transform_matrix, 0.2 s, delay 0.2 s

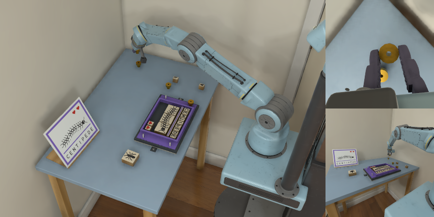R 795 -309 68, 40 -31 -86, -57 -82 3, 25. Base. Camera 34 1140 1331, 27 -64 -72, -92 -39 0
matrix: 0.716 -0.571 0.401 0.795 -0.481 -0.820 -0.310 -0.309 0.506 0.029 -0.862 0.068; gripper: 0.025
base: 0.000 0.000 0.000

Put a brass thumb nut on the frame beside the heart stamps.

matrix: 0.934 -0.155 0.321 0.740 -0.116 -0.983 -0.139 -0.217 0.337 0.093 -0.937 0.083; gripper: 0.000
